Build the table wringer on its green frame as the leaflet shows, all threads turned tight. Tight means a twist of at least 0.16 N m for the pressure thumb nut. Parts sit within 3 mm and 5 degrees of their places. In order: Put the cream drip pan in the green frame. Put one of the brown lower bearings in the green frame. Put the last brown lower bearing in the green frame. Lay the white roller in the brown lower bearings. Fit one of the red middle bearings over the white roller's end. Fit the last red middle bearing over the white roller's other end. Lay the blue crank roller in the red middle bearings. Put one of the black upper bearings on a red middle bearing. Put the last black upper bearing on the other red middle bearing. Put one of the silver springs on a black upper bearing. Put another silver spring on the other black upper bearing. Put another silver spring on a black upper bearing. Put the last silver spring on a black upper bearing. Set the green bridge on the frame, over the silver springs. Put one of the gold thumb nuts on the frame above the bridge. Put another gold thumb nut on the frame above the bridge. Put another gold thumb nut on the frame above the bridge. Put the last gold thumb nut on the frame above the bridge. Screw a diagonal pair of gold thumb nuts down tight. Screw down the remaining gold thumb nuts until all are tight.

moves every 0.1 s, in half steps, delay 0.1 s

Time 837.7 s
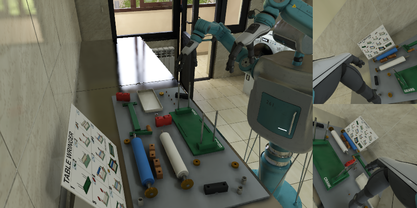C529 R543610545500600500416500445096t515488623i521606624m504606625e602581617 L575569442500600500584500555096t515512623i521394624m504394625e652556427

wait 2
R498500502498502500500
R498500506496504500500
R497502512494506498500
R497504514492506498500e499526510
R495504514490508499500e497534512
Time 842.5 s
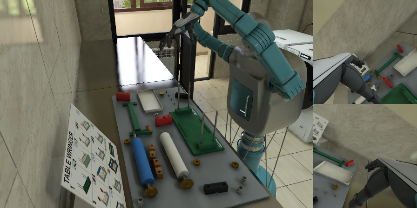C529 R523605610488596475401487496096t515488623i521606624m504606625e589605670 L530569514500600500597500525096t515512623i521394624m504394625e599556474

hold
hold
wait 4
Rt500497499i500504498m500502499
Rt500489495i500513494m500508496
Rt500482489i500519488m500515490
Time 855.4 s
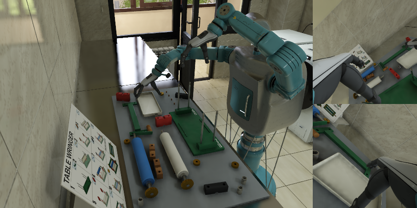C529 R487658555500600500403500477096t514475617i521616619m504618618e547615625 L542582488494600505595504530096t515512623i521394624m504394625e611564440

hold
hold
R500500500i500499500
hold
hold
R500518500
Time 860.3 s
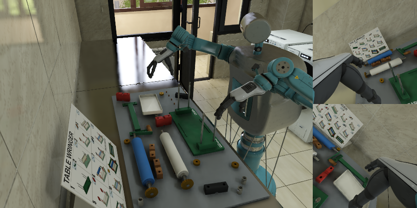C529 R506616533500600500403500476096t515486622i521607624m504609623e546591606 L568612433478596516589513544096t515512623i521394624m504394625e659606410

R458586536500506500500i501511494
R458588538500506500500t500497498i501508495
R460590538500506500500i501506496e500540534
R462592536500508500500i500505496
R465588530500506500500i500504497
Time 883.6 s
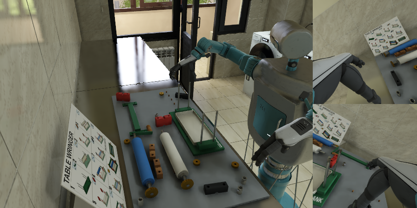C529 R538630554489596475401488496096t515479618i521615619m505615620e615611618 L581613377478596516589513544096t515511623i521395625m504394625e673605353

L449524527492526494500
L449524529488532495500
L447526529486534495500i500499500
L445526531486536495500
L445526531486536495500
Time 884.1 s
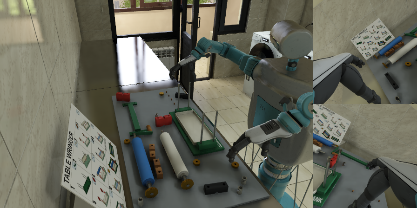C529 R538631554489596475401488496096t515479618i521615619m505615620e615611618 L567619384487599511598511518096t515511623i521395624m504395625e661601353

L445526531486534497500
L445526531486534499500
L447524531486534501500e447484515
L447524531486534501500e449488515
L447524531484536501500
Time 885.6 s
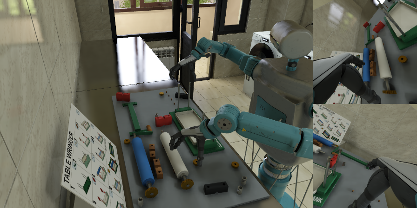C529 R538630554489596475401488496096t515479618i521615619m505615620e615611618 L525640408477596484568504427096t515511623i521395625m504395625e617601369

L451526528489536513500
L451528528491534512500
L451530528491534512500
L451534526491536512500
L453534524491536514500
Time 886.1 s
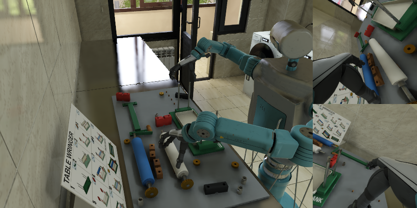C529 R538631554489596475401488496096t515479618i521615619m505615620e615611618 L513647415464592485544502410096t515511623i521395625m504395625e606607379

L459536522493532514500
L467538518495528512500
L479538511496518508500
L488536507498508504500
L496522502
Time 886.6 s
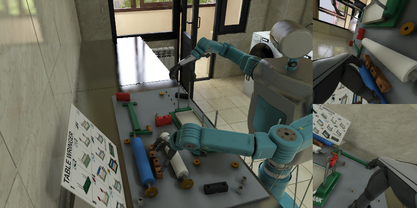C529 R538631554489596475401488496096t515479618i521615619m505615620e615611618 L502657421451587491518500402096t515511623i521395625m504395625e597615391

hold
hold
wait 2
L489506489
L481514479
L483520483
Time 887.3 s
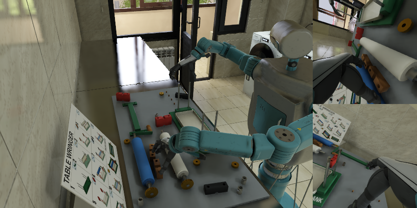C529 R538630554489596475401488496096t515479618i521615619m505615620e615611618 L501659420451587491517500402096t515511623i521395625m504395625e596617393

L492522492
L498514506498500500500
L499506516
L503506516
L508512510
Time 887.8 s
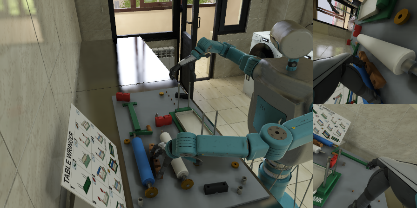C529 R538630554489596475401488496096t515479618i521615619m505615620e615611618 L499663419451587491517499402096t515511623i521396625m504395625e594619398

L514520499
L516522495
L512514497
hold
hold
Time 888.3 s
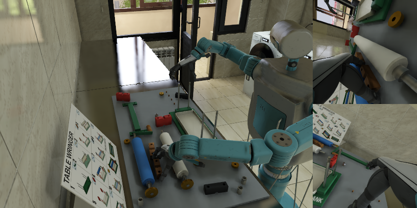C529 R538631554489596475401488496096t515479618i521615619m505615620e615611618 L502668420451587491517499402096t515511623i521396625m504395625e597622393

L500502500t500493501i500503501m500503500
Lt500487501i500508501m500508500
Lt500485501i500512501m500512500
Lt500494500i500511500m500512500
Li500498500m500499500
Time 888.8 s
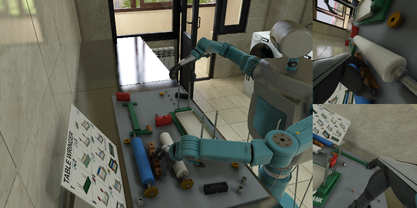C529 R538631554489596475401488496096t515479618i521615619m505615620e615611618 L502668420451587491517499402082t515500624i521403626m504403625e597622393

Lt500484501i500504501m500501500
Lt501470499i499514502m500505500
Lt501463497i499524502m500512500
Lt502466496i499524501
Lt502465495i499525500m500514499
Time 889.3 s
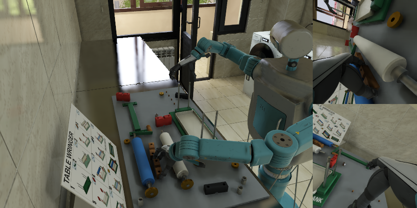C529 R538631554489596475401488496096t515479618i521615619m505615620e615611618 L502668420451587491517499402078t515496625i521403626m504403625e597622393

hold
hold
hold
L502478502e502482492
L506456504500496500500e507470480
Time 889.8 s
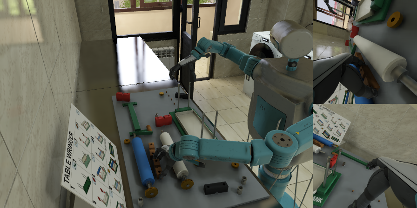C529 R538631554489596475401488496096t515479618i521615619m505615620e615611618 L502668420451587491517499402078t515497624i521405626m504404625e597622393

L514444507500482500500e518462463
L523444515500470500500e530454452
L531444520500464500500
L537446524502462500500
L541448526502462500500
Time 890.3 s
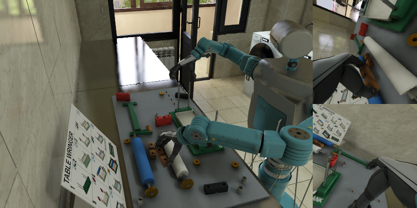C529 R538631554489596475401488496096t515479618i521615619m505615620e615611618 L508653423454586480539499408077t515497624i521405626m504404625e602611384

L543450528502462500500
L543452528502462498500
L543454528502460498500
L543454528502460500500
L543454528502460500500
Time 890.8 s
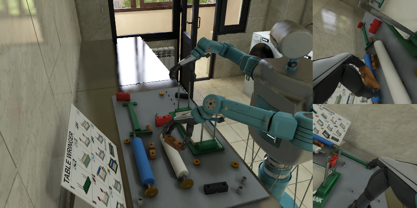C529 R538631554489596475401488496096t515479618i521615619m505615620e615611618 L519640430463586466568500427077t515497624i521405626m504404625e607595380

L543454528500460500500
L543454528500460498500e499450528
L543454528502462498500e496450536
L543454528500462500500e496454538
L545454528500460500500e494456544
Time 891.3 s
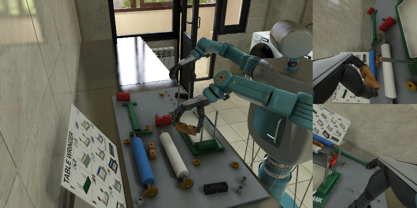C529 R538631554489596475401488496096t515479618i521615619m505615620e615611618 L532628436478587455589500455077t515497624i521405626m504404625e607583387

L543454528500460500500e496454548
L543452528500462500500
L543452526500462500500
L543456526500462498500
L543460526500462498500
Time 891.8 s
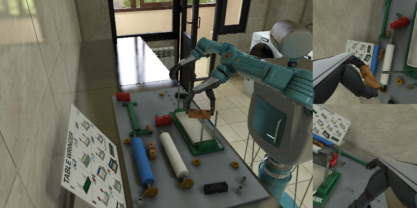C529 R538631554489596475401488496096t515479618i521615619m505615620e615611618 L544615443494587450599501490077t515497624i521405626m504404625e606572399

L545464528500464500500t501464496i500523501m501512500
L543474526500466500500
L537494520500470500500e508472544
L527512517500476500500e510474540
L514526509500486500500e501490526
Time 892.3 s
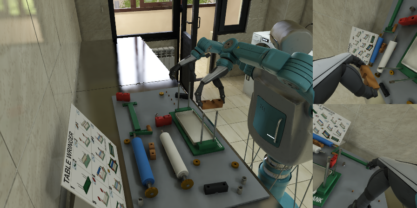C529 R538631554489596475401488496096t515479618i521615619m505615620e615611618 L556610449510587451598501521078t515497624i521404626m504404625e607564411

L506532504
L502524500
L500510498500500500500
hold
hold
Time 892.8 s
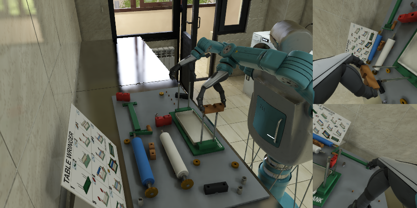C529 R538630554489596475401488496096t515479618i521615619m505615620e615611618 L557615450512587452597500525078t515497624i521404626m505404625e607564414

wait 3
L500500504
L498500508498498500500
L497502510
L497504510
L499504512500500498500t503464496
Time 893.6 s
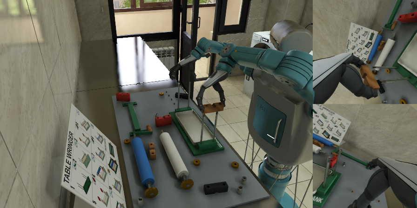C529 R538631554489596475401488496096t515479618i521615619m505615620e615611618 L557615451512586451597501526078t515497624i521404626m505404625e606564416

L499504512
L497504512498500500500
L496506508
L498508502
L500510500
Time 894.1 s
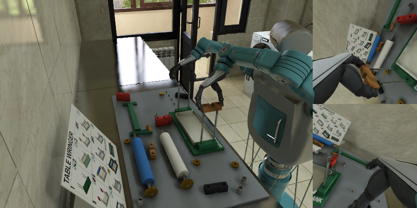C529 R538631554489596475401488496096t515479618i521615619m505615620e615611618 L556616454513586450597500526078t515497625i521404626m505404625e605565419

L502512500
L500512500
L500510500
L500512500
L500512500
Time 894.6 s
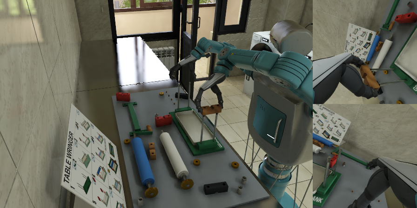C529 R538631554489596475401488496096t515479618i521615619m505615620e615611618 L556619454513586450597500526078t515497625i521404626m505404625e604566419

L500512500
L500512500
L500512500
L500512500
L500510500
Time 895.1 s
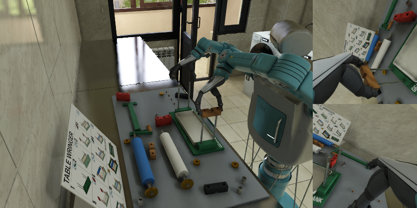C529 R538631554489596475401488496096t515479618i521615619m505615620e615611618 L556622454513586450597500526078t515497624i521404626m505404625e603567418

L500500500t505464496i499524501m499513500
hold
hold
hold
hold
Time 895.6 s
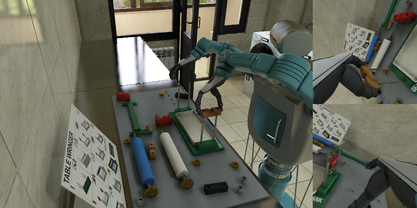C529 R538631554489596475401488496096t515479618i521615619m505615620e615611618 L556622454513586450597500525078t515497625i521404626m503404625e603567418

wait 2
L500500500
hold
L500504500502500500500
L500510500
L500512500500500500500
hold
L500500500
hold
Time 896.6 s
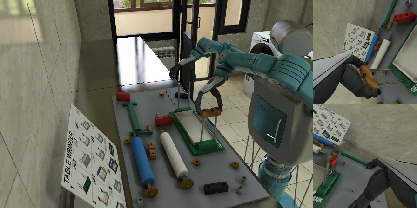C529 R538630554489596475401488496096t515479618i521615619m505615620e615611618 L556623454513586451597500525078t514497624i520404626m503404625e603568418

hold
hold
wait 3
L500500498500502500500
L500502498
L500508498
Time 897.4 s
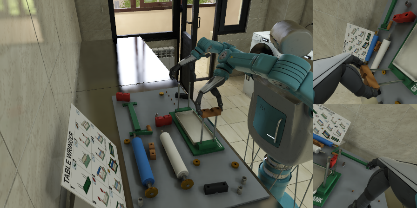C529 R538631554489596475401488496096t515479618i521615619m505615620e615611618 L556622454513586451597500525078t516497625i520404626m503404625e603567418

L500512500
L500514500
L500500498
hold
hold
